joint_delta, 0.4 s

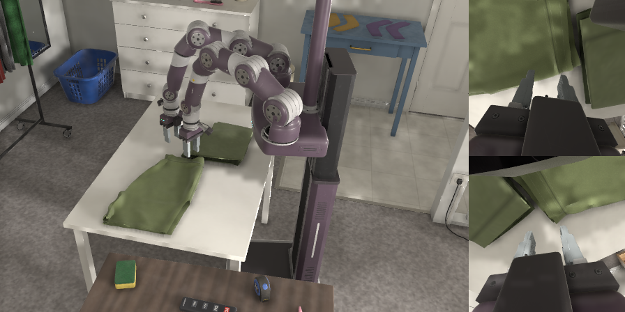R joints -3 69 -4 97 1 18 -138, 485 -167 111, 1 0 -100, 65 76 1, 46. L joints -38 58 17 85 0 19 -2, 394 -70 109, 1 -1 -100, -64 -77 0, 43. Torso joints 843. Base. Camera 228 1542 1264, -1 -81 -59, -100 -1 3

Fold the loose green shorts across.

R500502499497500502500500 L501502499498501502499500 B477394633
